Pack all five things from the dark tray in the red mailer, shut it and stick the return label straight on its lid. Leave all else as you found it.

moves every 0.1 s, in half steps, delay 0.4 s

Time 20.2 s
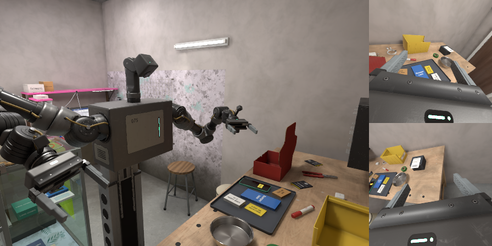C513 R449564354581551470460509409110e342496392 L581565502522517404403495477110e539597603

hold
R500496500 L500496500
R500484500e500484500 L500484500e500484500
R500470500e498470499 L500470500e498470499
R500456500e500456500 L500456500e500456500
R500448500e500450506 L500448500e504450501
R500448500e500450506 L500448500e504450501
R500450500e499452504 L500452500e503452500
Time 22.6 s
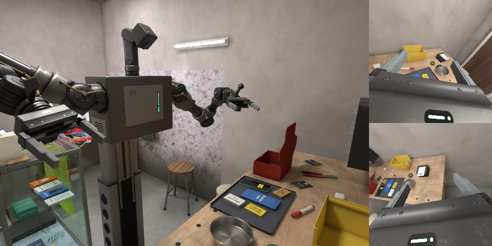C513 R450534354581551470460509409110e342466392 L581535502522517404403495477110e540567603

B500500520
L500500503 B500500526
B500500533
R502500501 B500500540
L499500502 B500500546
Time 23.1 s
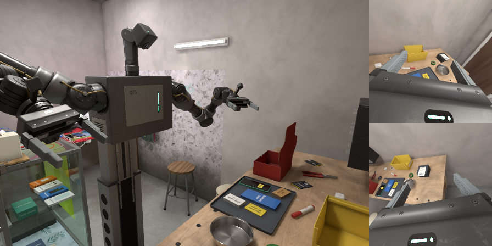C513 R452534354581551472462509408110e344466391 L581535505523517404403495475110e538567605

R502500501 B500500551
B500500555
R502498501 B500500560
B500500565
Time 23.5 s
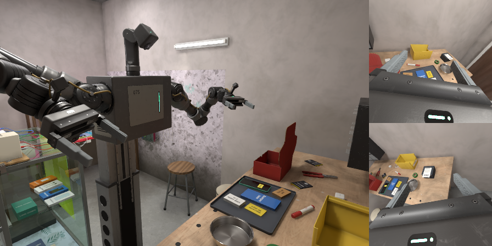C513 R466534357584551479471509405110e355466382 L580535519532517407406495466110e527567614

B500500570
L500500503 B500500573
R500500500 B500500577
B500500579
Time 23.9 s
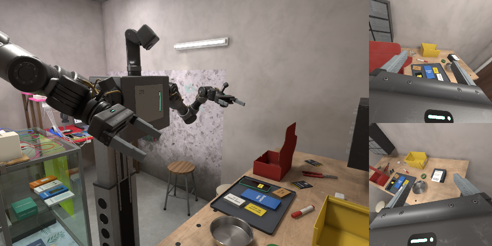C513 R489534364586551493487509401110e375466371 L575535542547517413413495452110e508567627

B500500582
B500500584
B500500586
R500500503 B500500585
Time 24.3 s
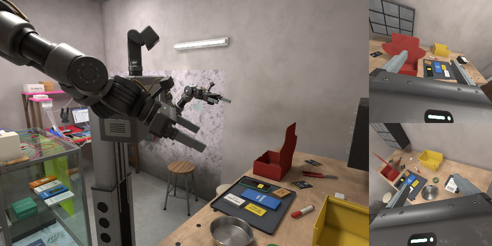C513 R518534379585551512509509401110e405466361 L563535572565517426425495434110e478567640

B500500586
B500500585
B500500584
B500500584
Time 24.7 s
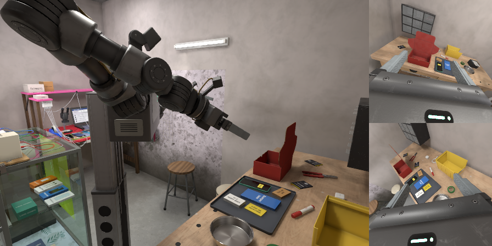C513 R549534407579551535536509407110e450466358 L538535605583517447447495415110e433567647

B500500581
B500500579
B500500575
R500500497 B500500573
